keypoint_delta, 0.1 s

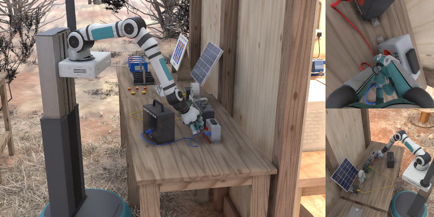R 199 851 2083, 58 78 24, 36 2 -93, 29, tips 0 32 90, 0 -11 145, -5 7 145, -16 22 108, 18 6 106. Base. Camera 897, 0 33 94, 100 1 0

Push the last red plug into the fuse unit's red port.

R508498501503500496500499504t500496511i509510503m511499503r500500500l505502485 B500500500
